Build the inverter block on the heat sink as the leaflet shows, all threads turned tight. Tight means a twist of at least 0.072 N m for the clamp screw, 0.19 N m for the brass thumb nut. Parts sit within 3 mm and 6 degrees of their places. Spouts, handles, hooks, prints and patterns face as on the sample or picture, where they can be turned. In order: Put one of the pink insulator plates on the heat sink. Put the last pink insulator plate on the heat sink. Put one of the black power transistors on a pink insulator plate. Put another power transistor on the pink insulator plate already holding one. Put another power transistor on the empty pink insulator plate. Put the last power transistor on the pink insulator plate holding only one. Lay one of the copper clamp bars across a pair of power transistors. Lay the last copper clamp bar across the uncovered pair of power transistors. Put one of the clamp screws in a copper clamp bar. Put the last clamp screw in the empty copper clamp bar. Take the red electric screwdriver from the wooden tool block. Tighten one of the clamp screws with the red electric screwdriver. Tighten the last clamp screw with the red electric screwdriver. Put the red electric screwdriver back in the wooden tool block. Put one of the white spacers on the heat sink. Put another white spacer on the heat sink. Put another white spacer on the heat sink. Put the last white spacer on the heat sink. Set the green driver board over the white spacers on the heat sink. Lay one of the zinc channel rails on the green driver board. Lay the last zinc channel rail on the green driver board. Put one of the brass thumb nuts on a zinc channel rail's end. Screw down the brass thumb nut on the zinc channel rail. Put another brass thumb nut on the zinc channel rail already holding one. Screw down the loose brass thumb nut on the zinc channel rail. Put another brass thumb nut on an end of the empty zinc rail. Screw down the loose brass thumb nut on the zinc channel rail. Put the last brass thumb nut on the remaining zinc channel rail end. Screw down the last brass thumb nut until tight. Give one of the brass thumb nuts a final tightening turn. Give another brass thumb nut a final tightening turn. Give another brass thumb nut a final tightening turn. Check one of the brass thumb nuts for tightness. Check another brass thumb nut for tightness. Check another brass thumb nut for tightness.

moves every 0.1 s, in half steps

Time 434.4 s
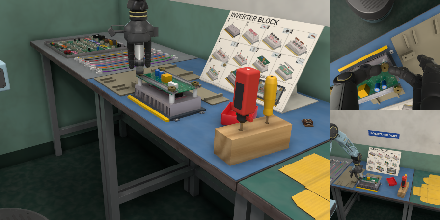C524 R478593546500600500494500600016t500479659i530595676m500518661r470601674e409436516

hold
hold
R500500500500526500500
R500500500500548500500
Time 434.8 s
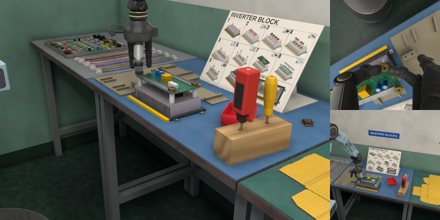C524 R478593546500600500503500600015t500479659i530595676m500518661r470601674e409436517

R500500500500538500500
hold
hold
hold
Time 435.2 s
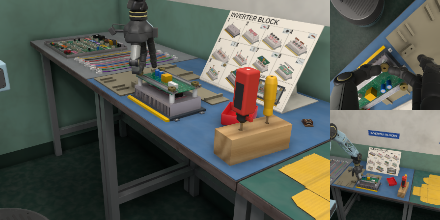C524 R478593546500600500518500598015t500479659i530595676m500517661r470601674e409436518

R500500498
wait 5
R500500498500526500500
R500500498500546500500
R500500498500536500500
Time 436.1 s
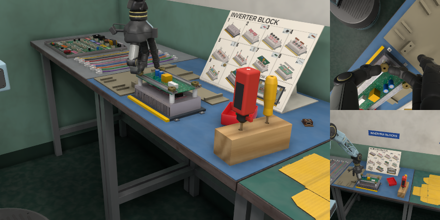C524 R478593546500600500533500594015t500479659i530595676m500517661r470601674e408436519

hold
hold
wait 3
Rt500510495m500483491
Rt500499500m500499500
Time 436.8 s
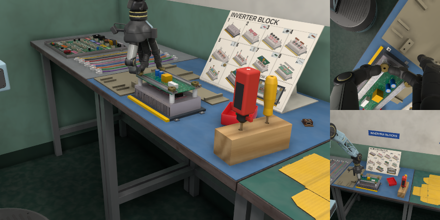C524 R478593546500600500538500592015t500479659i530595676m500517661r470601674e408436520

Rm500501500
Rt500499500
Rt500498500m500501500
R500500502t500498500m500501500
Rt500495500i500502499m500505500r500502499
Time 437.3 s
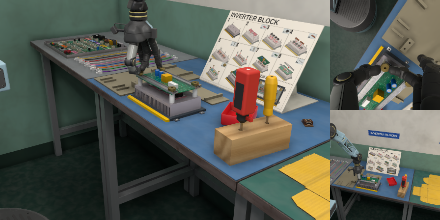C524 R478593546500600500539500592018t500478659i530595676m500519662r470601674e408436520

Ri500515492m500506499r500512492
Ri500520488m500504499r500514491
Rt500499499i500520487m500501499r500514490
Ri500515489r500513490
